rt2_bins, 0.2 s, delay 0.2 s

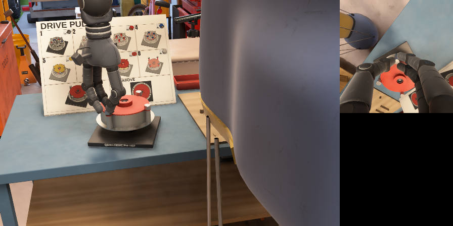R 541 286 120, 0 -1 -100, 85 53 -1, 3, tips 0 -14 176, 15 11 178, -15 12 178. Camera -428 410 534, 87 -26 -42, -30 -95 -2

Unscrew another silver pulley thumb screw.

0 127 127 128 128 128 190 255 128 131 127 128 126 126 128 127 127
